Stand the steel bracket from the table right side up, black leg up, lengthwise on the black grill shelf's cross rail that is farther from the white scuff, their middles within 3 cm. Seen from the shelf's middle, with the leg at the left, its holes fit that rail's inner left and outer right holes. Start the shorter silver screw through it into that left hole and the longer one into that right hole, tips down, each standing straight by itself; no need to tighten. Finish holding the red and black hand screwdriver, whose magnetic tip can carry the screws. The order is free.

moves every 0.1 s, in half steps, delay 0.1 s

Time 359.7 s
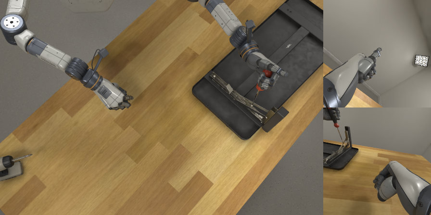C571 R461770354548586515553484417000t521544580i517548624m506544575r490540566l477538560e367728403 L570726342471492405404508528000t566405580i522464565m505467566r488468566l473463569e522735449

L514514489500496502500
L513512490500496500500
L511510492500496500500
L509506494
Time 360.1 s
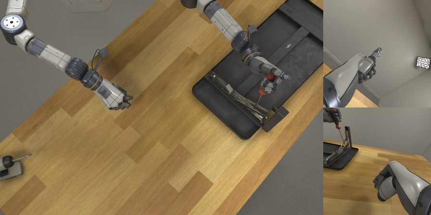C571 R461770354548586515553484417000t521544580i517548624m506544575r490540566l477538560e367728403 L573729340474491404404508525000t566405580i522464565m505467566r488468566l473463569e519737443

L507506495500498502500
hold
hold
hold
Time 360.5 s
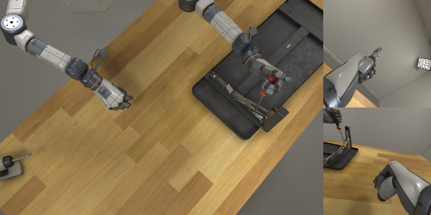C571 R461770354548586515553484417000t521544580i517548624m506544575r490540566l477538560e367728403 L575730339475490404403507524000t566405580i522464565m505467566r488468566l473463569e517737439

L502502500
L504506499
L504508499
L504508499
L504508499
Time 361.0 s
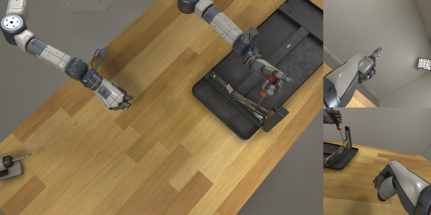C571 R461770354548586515553484417000t521544580i517548624m506544575r490540566l477538560e367728403 L575731339475490404403507524000t566405580i522464565m505467566r488468566l473463569e516737437

L502508498
L500510498
L500510500e485510480
hold
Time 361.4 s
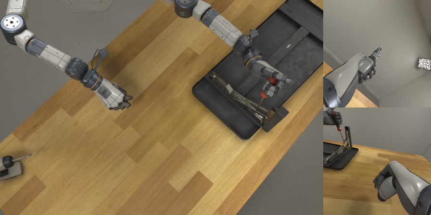C571 R461770354548586515553484417000t521544580i517548624m506544575r490540566l477538560e367728403 L576733339475490404403507524000t566405580i522464565m505467566r488468566l473463569e513739434

hold
hold
hold
L500502500
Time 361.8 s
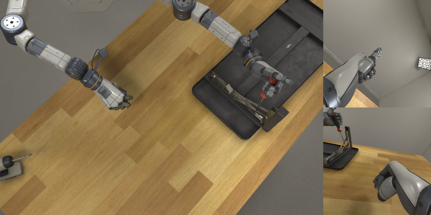C571 R461769354548586515553484417000t521544580i517548624m506544575r490540566l477538560e367728403 L576734339475490404403507524000t566405580i522464565m505467566r488468566l473463569e512739432

L500502500500498500500e504502510
L500502500e510500513
L500502500500498500500e506502511
L502504500e505500507
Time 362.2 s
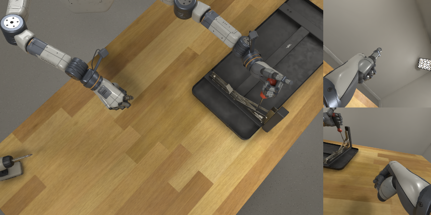C571 R461770354548586515553484417000t521544580i517548624m506544575r490540566l477538560e367728403 L576734339476490403403507523000t566405580i522464565m505467566r488468566l473463569e513740433

Le505500507
L500502500
hold
hold
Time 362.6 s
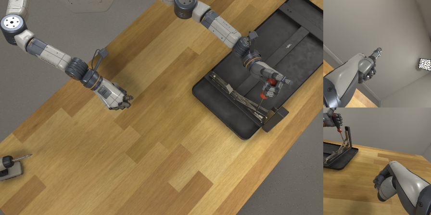C571 R461770354548586515553484417000t521544580i517548624m506544575r490540566l477538560e367728403 L576735339477490403403507523000t566405580i522464565m505467566r488468566l473463569e513740433

hold
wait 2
L498500500
L498502500
hold
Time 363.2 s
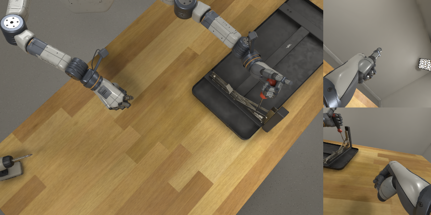C571 R461770354548586515553484417000t521544580i517548624m506544575r490540566l477538560e367728403 L576735338476490403403507523000t566405580i522464565m505467566r488468566l473463569e513740434

L500502500
L500502500
L500502500
hold
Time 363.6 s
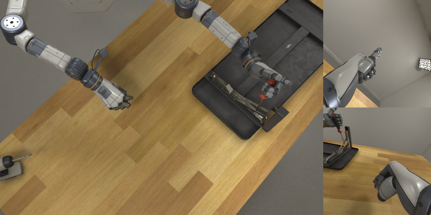C571 R461770354548586515553484417000t521544580i517548624m506544575r490540566l477538560e367728403 L576735339476490403403507523000t566405580i522464565m505467566r488468566l473463569e514740434

hold
hold
hold
L498500502
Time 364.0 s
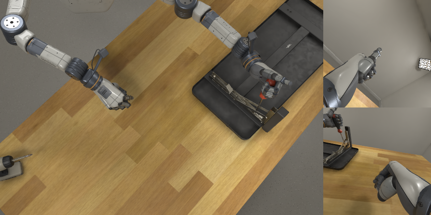C571 R461770354548586515553484417000t521544580i517548624m506544575r490540566l477538560e367728403 L576736339476490403403507523000t566405580i522464565m505467566r488468566l473463569e514740434

L498500502498498498500
hold
L498500500
L498500502
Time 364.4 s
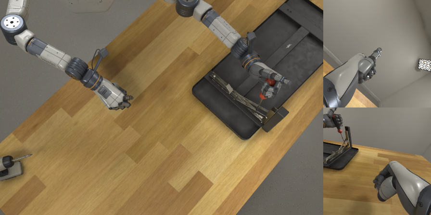C571 R461769354548586515553484417000t521544580i517548624m506544575r490540566l477538560e367728403 L576736339477489403403508522000t566405580i522464565m505467566r488468566l473463569e515741436

L499500504
L498500502498502500500
hold
L498500500500500498500
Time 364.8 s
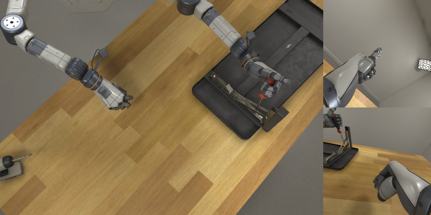C571 R461769354548586515553484417000t521544580i517548624m506544575r490540566l477538560e367728403 L575736339477488403403508522000t566405580i522464565m505467566r488468566l473463569e516741438

L498500502
L501500504498500500500
L498500502
L498500500500500498500
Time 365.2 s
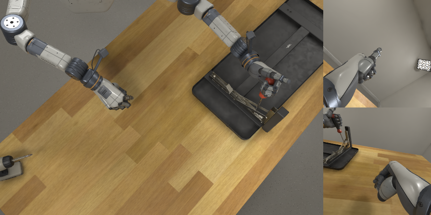C571 R461770354548586515553484417000t521544580i517548624m506544575r490540566l477538560e367728403 L575736340477488404403509522000t566405580i522464565m505467566r488468566l473463569e517741439

hold
L498500502498500500500
L496500503498500500500
hold
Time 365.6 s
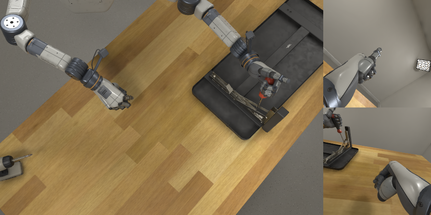C571 R461770354548586515553484417000t521544580i517548624m506544575r490540566l477538560e367728403 L575736340476487404403509522000t566405580i522464565m505467566r488468566l473463569e517742440

L500500502500500498500
hold
L498500502498500500500
hold
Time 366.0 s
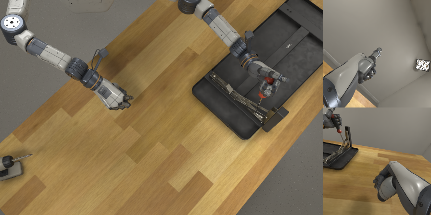C571 R461770354548586515553484417000t521544580i517548624m506544575r490540566l477538560e367728403 L575736340476487404403510522000t566405580i522464565m505467566r488468566l473463569e517742441

L498500502
L498500502500500498500
L498500502498500498500
hold
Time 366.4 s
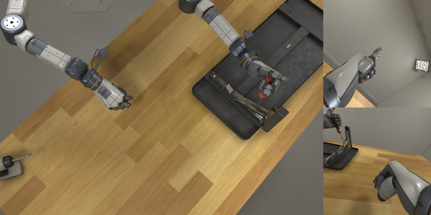C571 R461770354548586515553484417000t521544580i517548624m506544575r490540566l477538560e367728403 L574736341476486404403511522000t566405580i522464565m505467566r488468566l473463569e518743442

hold
L498500500
L498500502
hold
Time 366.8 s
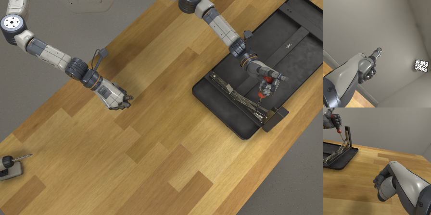C571 R461770354548586515553484417000t521544580i517548624m506544575r490540566l477538560e367728403 L574736341476485404403511522000t566405580i522464565m505467566r488468566l473463569e518743442

hold
hold
L498500502498500498500
L497500505
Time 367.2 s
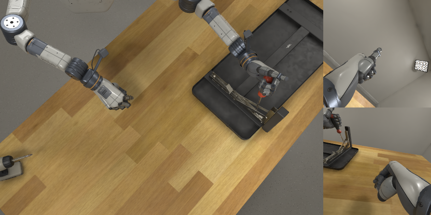C571 R461770354548586515553484417000t521544580i517548624m506544575r490540566l477538560e367728403 L574736341476485404403511522000t566405580i522464565m505467566r488468566l473463569e518743443

L497500505498500498500
L497500505498502498500
L497500505497502496500
L497500505497500496500
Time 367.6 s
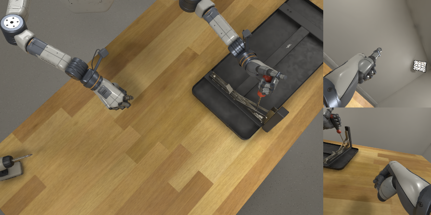C571 R461770354548586515553484417000t521544580i517548624m506544575r490540566l477538560e367728403 L573736342476484404403513522000t566405580i522464565m505467566r488468566l473463569e519744444

L497500505498500498500
L497500505498500498500
L497500505498500498500
L497500505496500499500
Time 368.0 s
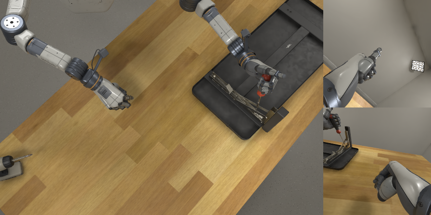C571 R461770354548586515553484417000t521544580i517548624m506544575r490540566l477538560e367728403 L573736343475482405404515522000t566405580i522464565m505467566r488468566l473463569e519745445

L495500505
L495500505498500498500l500500498
L497500505498500498500
L496500503498502498500
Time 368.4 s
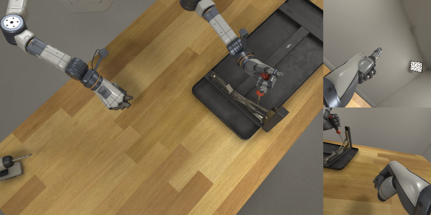C571 R461770354548586515553484417000t521544580i517548624m506544575r490540566l477538560e367728403 L572736345475480405404517522000t566405580i522464565m505467566r488468566l473463569e520746447

L498500502
L500500502500500498500
hold
hold
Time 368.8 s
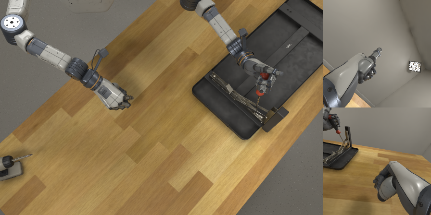C571 R461770354548586515553484417000t521544580i517548624m506544575r490540566l477538560e367728403 L572736345474480406404518522000t566405580i522464565m505467566r488468566l473463569e520747447

hold
hold
hold
L498498500
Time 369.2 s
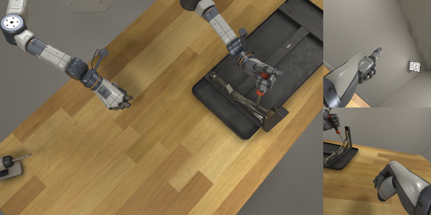C571 R461770354548586515553484417000t521544580i517548624m506544575r490540566l477538560e367728403 L571736345474480406404518522000t566405580i522464565m505467566r488468566l473463569e520747447

hold
L500498500
L500498500
hold
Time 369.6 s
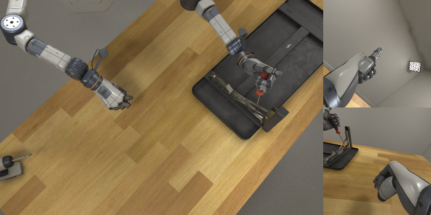C571 R461770354548586515553484417000t521544580i517548624m506544575r490540566l477538560e367728403 L571735345474480405404518522000t566405580i522464565m505467566r488468566l473463569e520747448

L500498500
hold
hold
hold
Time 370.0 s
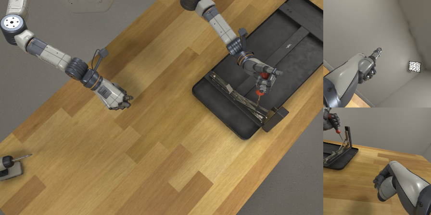C571 R461770354548586515553484417000t521544580i517548624m506544575r490540566l477538560e367728403 L571735345474480406404518522000t566405580i522464565m505467566r488468566l473463569e520747448

hold
L498498502
L498496502
hold
L500496500
hold
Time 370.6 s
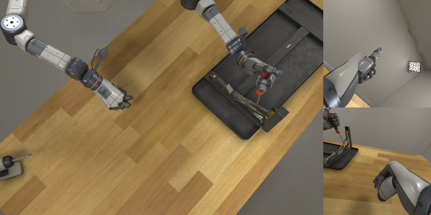C571 R461770354548586515553484417000t521544580i517548624m506544575r490540566l477538560e367728403 L571735345474480406404518522000t566405580i522464565m505467566r488468566l473463569e520746448

hold
L498498500
L498496502
hold
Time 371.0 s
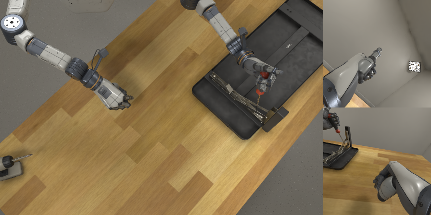C571 R461770354548586515553484417000t521544580i517548624m506544575r490540566l477538560e367728403 L571734345474480406404518522000t566405580i522464565m505467566r488468566l473463569e521746449

hold
hold
L498492500
L496486503e506486509
L495480505e507486515
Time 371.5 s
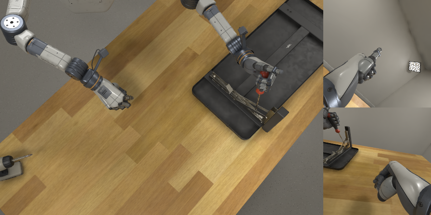C571 R461770354548586515553484417000t521544580i517548624m506544575r490540566l477538560e367728403 L571733346474480406404518522000t566405580i522464565m505467566r488468566l473463569e521745450

L495478507
L491476508
L489472510
L482466511
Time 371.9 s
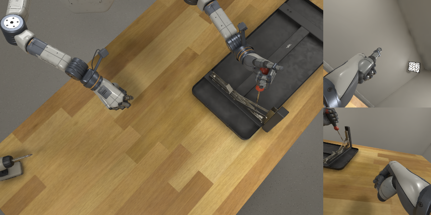C571 R461770354548586515553485417000t521544580i517548624m506544575r490540566l477538560e367728403 L569728347474480406404518522000t566405580i522464565m505467566r488468566l473463569e523743454

L474464514502500498500
L466466516
L462468514502500498500
L457470511504500497500
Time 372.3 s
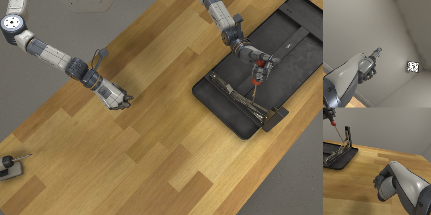C571 R461769354548586515553484417000t521544580i517548624m506544575r490540566l477538560e367728403 L564721350474480405404519522000t566405580i522464565m505467566r488468566l473463569e524742460

L447472509503500495500
L436478506503502495500
L434486503
L433490499502502498500
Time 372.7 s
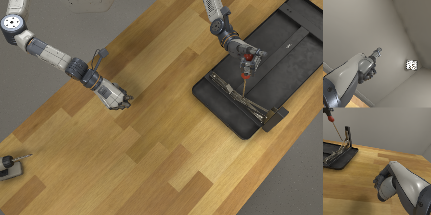C571 R461770354548586515553484417000t521544580i517548624m506544575r490540566l477538560e367728403 L553716352474483405405521523000t566405580i522464565m505467566r488468566l473463569e526738466

L439492498503502495500
L445494497
L453496498502502498500
L465496498502504498500
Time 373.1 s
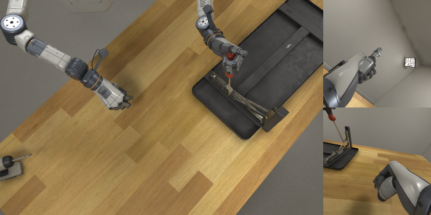C571 R461770354548586515554484417000t521544580i517548624m506544575r490540566l477538560e367728403 L538714351472485405406522524000t566405580i522464565m505467566r488468566l473463569e526736468

L482496499
hold
hold
L500500500
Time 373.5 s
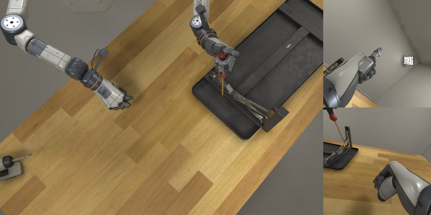C571 R461770354548586515553484417000t521544580i517548624m506544575r490540566l477538560e367728403 L534713351471486405406523526000t566405580i522464565m505467566r488468566l473463569e526736468

hold
hold
hold
hold
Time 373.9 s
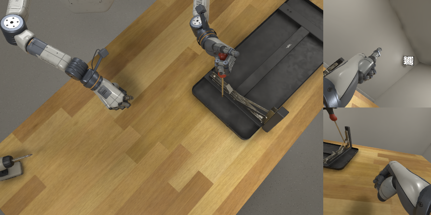C571 R461770354548586515553484417000t521544580i517548624m506544575r490540566l477538560e367728403 L534713351471486406406523526000t566405580i522464565m505467566r488468566l473463569e526736468

hold
hold
hold
hold
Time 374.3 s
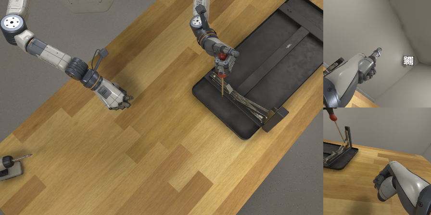C571 R461770354548586515553484417000t521544580i517548624m506544575r490540566l477538560e367728403 L534713351471486406406523526000t566405580i522464565m505467566r488468566l473463569e526736468

done
